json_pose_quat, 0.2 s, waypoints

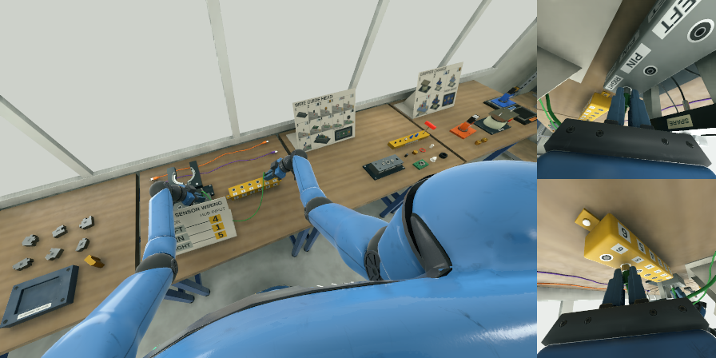R 659 -230 918, 32 56 -77, -87 50 1, 13. L 650 117 917, 21 -46 -86, 91 42 -1, 13. Base. Camera 99 -26 1718, 55 -21 -81, -35 -94 0
{"right": {"position": [0.659, -0.230, 0.918], "rotation": [0.293, -0.470, 0.815, 0.172], "gripper": 0.013}, "left": {"position": [0.650, 0.117, 0.917], "rotation": [0.219, 0.519, 0.813, -0.145], "gripper": 0.013}, "base": [0.000, 0.000, 0.000]}

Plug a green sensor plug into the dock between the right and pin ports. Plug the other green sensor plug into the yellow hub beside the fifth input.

{"right": {"position": [0.659, -0.231, 0.919], "rotation": [0.295, -0.471, 0.814, 0.170], "gripper": 0.030}, "left": {"position": [0.651, 0.117, 0.918], "rotation": [0.219, 0.519, 0.813, -0.146], "gripper": 0.030}}
